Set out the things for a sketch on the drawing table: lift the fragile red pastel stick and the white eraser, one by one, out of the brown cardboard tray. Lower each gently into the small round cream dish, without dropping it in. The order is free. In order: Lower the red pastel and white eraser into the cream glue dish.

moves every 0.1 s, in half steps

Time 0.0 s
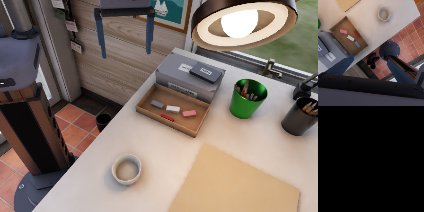C545 R482588397501600500404501471128e407503388

R500500500500500500479
R506508497498494498500
R517518492497484496469
R527532489497476494500
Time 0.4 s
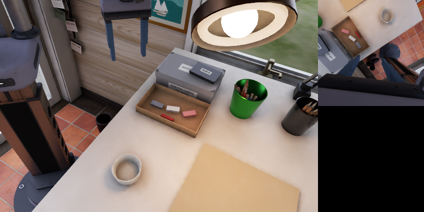C545 R484591396503600499407502463086e408503388

R540542485495472491478
R549552480493468489500
R555562476493466489479
R559568475495468489500
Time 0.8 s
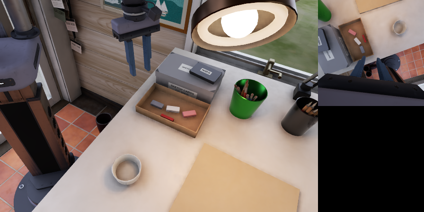C545 R495603391511599496418506442043e414508388

R561568475495468487478
R559566477493468487500
R559566477493468489500
R559566479493468489500
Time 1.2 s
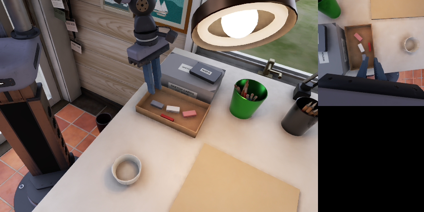C545 R508617386519598495435509425021e423517386

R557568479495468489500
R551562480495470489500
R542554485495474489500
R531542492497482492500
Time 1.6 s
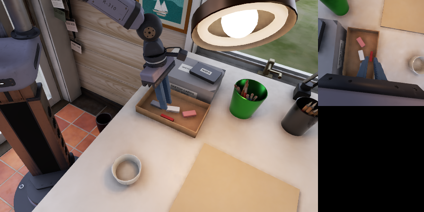C545 R518630383527596496453510412021e430527384

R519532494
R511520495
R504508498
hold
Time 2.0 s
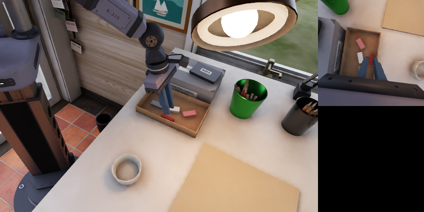C545 R520633382528596497454510412021e432531383

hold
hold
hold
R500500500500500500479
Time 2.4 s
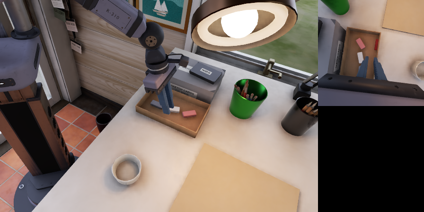C545 R520633382528596497454510412020e432531384

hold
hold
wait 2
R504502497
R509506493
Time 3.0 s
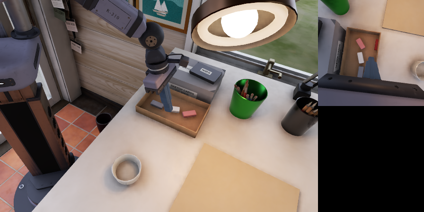C545 R520633382528596497454510412000e432532383

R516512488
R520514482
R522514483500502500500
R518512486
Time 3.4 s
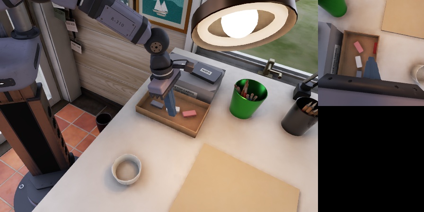C545 R524636379528596497454510412000e435538382

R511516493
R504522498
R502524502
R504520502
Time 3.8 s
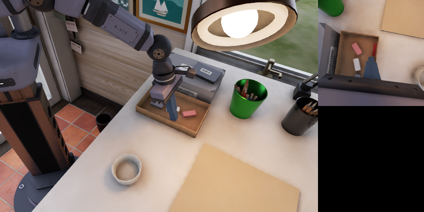C545 R525640378528596496454510412000e436542382

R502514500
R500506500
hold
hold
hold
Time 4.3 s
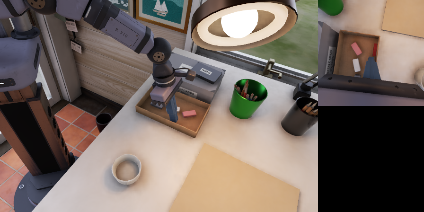C545 R526642378528596496454510412000e436543382

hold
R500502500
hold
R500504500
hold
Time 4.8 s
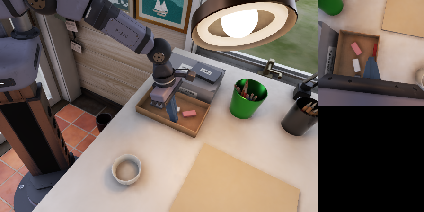C545 R526643378528596496454510412000e437543382

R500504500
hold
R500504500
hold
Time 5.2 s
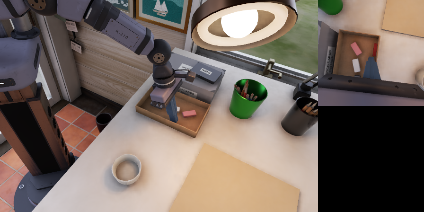C545 R526643378528596496454510412000e437544382

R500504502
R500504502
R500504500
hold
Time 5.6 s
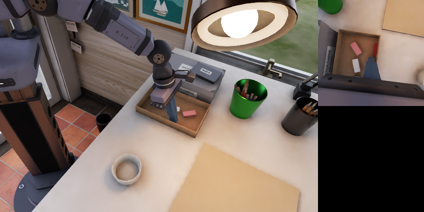C545 R526644378528596496454510412000e437544382

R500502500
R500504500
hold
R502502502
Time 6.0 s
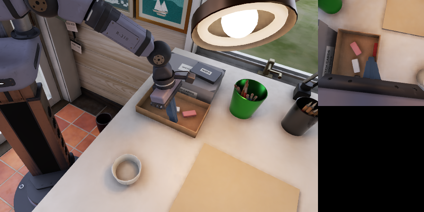C545 R526645378528596496454510412000e437545382

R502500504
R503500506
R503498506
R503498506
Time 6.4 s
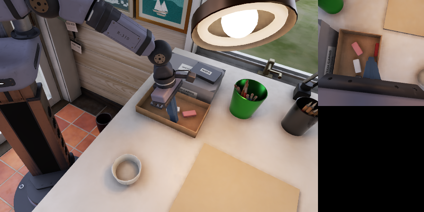C545 R526645380528596496454510412000e437545382

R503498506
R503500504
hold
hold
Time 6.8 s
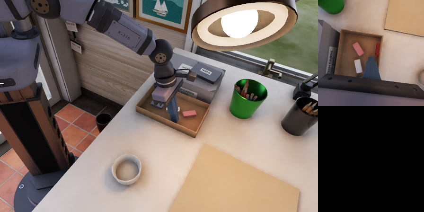C545 R527644380528596496454510412000e437546383

R500490500
R498480500
R496466500
R492460499500500500521
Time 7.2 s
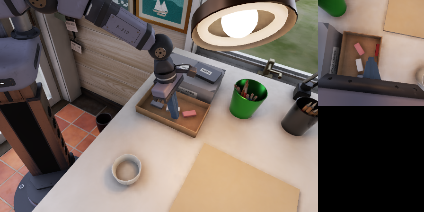C545 R526639380528596496454510412003e436543383

R490464499
R490474499
R494486499
hold
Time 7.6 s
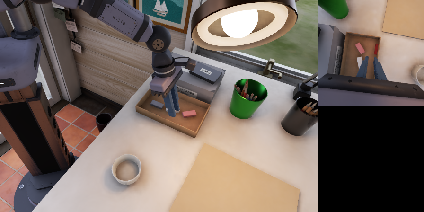C545 R525634380528596496454510412021e435537383

hold
hold
R500500500
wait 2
R513500490498500498496
R525500477497502494492
R536502466495502491500
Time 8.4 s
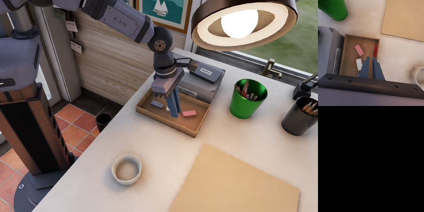C545 R527634378530595495453510412013e435539382

R540500465495502491487
R536500470495502491500
R529500477495502491500
R516500488
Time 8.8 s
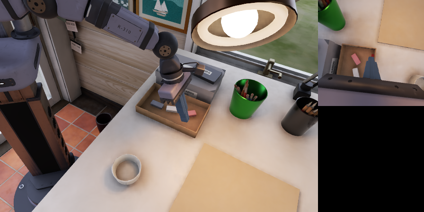C545 R535635371535593491453510412000e437545380

hold
hold
hold
hold
R502508500
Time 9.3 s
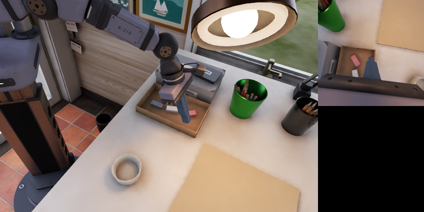C545 R535635371536593491453510412000e437546380

R504518498500498498500
R504526500
R502526500
R502524502
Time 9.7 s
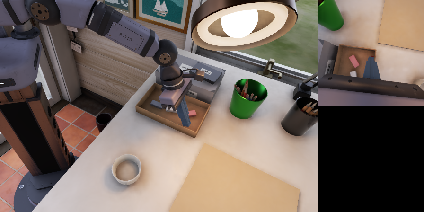C545 R536640371537593491453510412000e438549380

R502520502
hold
R500502500
hold
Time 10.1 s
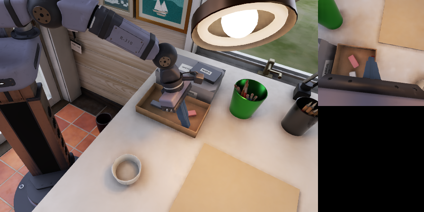C545 R536642371537593491453510412000e438551380

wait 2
R500502500
hold
R500504502
hold
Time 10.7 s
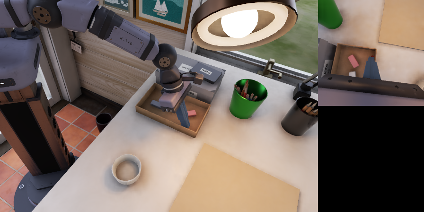C545 R536642371537593491453510412000e438551380

R502504500
hold
R500504500
R500500500
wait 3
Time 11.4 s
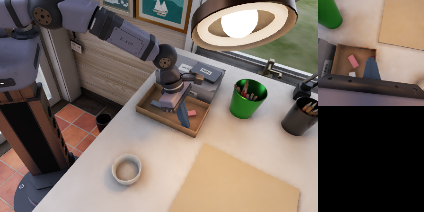C545 R536643371537593491453510412000e438551380

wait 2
R500502500
hold
R502502504
R505502509
R506500515
R508500517
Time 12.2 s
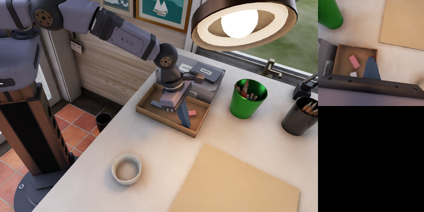C545 R537642373537593491453510412000e439553381

R508500517
R508502515
R505504511
hold
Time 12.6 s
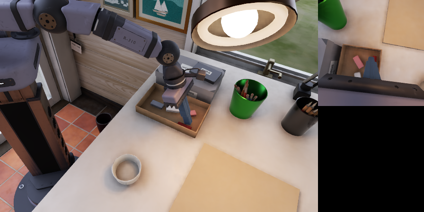C545 R539642376537592491453510412000e439555382

hold
hold
R500496498
R498486498
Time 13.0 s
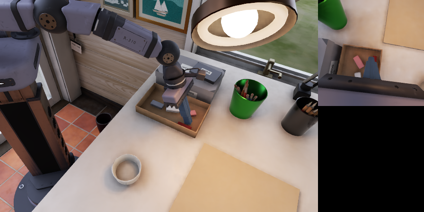C545 R538642376537593491453510412000e439555382

R495472495
R491464493500500500521
R489470491
R489480491
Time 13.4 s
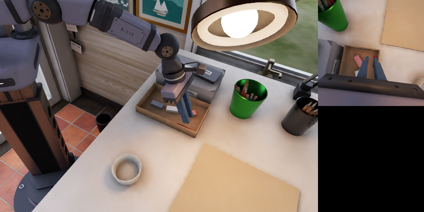C545 R537636375537593491454510412021e438548382

R491490493500502498500
R496496498
R500500500500500500500
hold
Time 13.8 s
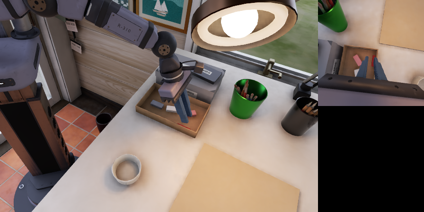C545 R536634374538592491453511412021e437545381

hold
hold
R500500502500500500479
hold
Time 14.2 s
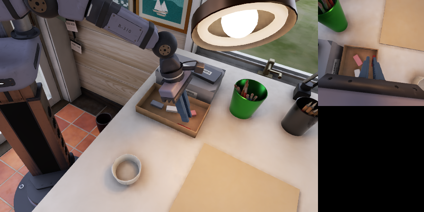C545 R536634374537592491453511412000e437545381

R500500500
hold
hold
R498504496
R499508492500500502500
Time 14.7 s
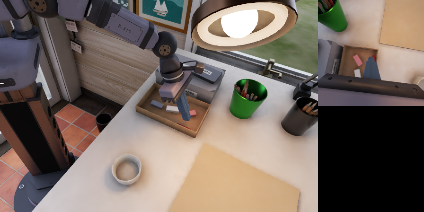C545 R536635373537592491453511412000e437545381

R499512488
R499514488500498502500
R501518492
R500524498
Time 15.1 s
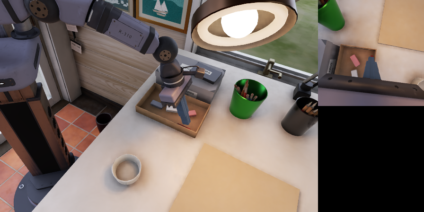C545 R536638371536593491454510412000e438548380

R502524502
R502518502
R502508500
R500504500
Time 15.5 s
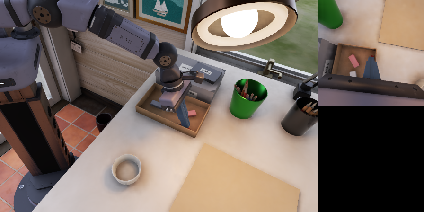C545 R536641372536593491454510412000e438551380

hold
hold
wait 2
R500502500
hold
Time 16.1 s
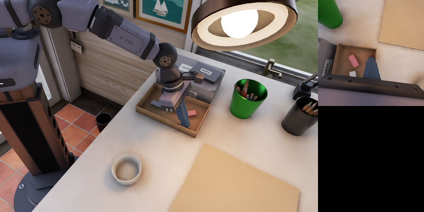C545 R536642372536593491454510412000e438551380

R500504500
hold
R500504500
hold
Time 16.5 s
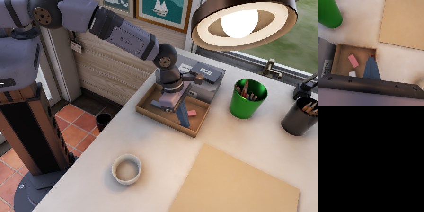C545 R536642372536593491454510412000e438551380

R500504502
R500500500
hold
hold
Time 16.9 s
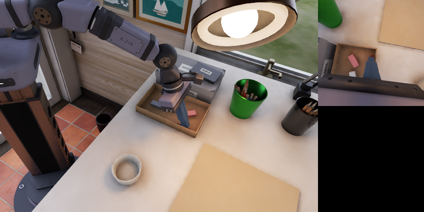C545 R536643372536593491454510412000e438551380

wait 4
R500502502
R502502504
R505500509
R507500513
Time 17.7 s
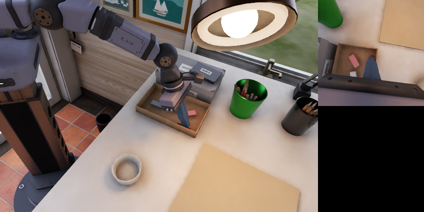C545 R536642373536593491454510412000e439552381

R508500517
R508500517
R508500515
hold
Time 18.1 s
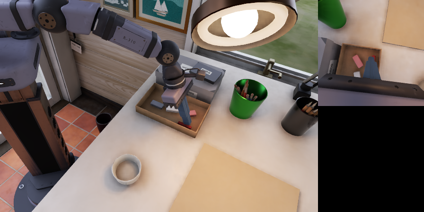C545 R538642376536593491454510412000e439555382

hold
hold
hold
R504504502
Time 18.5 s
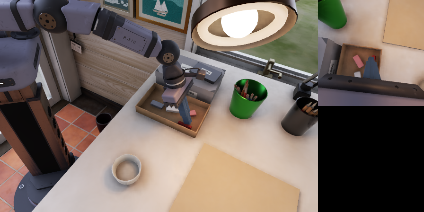C545 R538642376536593491454510412000e439555382

R505504505
R505506507
R505506507
R503506504
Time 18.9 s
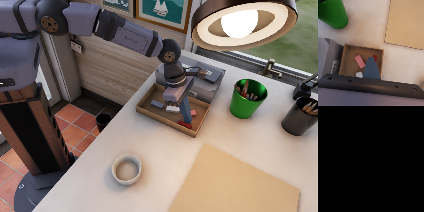C545 R539642378536593491454510412000e439557383

R504506502
R504506502
R502506504
hold
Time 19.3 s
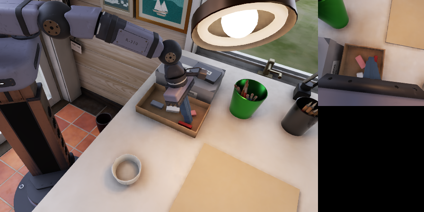C545 R539643378536593491454510412000e439559384

hold
hold
hold
R502490498
R500480498
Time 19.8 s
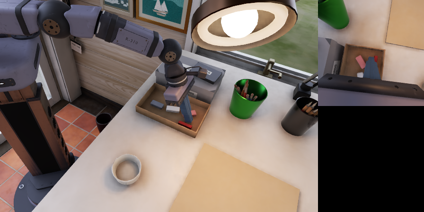C545 R540641378536593491454510412000e439559384

R493468491
R484462484500500500521
R482466480
R486482482
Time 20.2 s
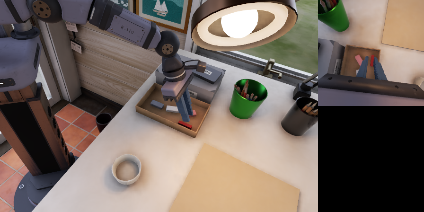C545 R537635375537593491454510412021e438548382

R491494489
hold
hold
R500500500
hold
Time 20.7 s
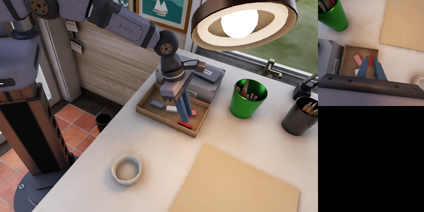C545 R536634374536593491454510412021e437546382

hold
hold
R500510502
R500520502
R500532502
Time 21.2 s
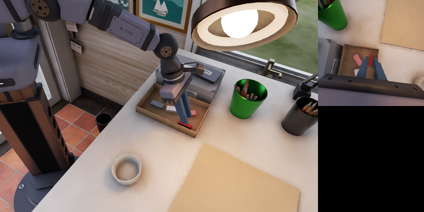C545 R536637374536593491454510412021e438547382

R500538500
R500536500500498498500
R502528502
R502518502
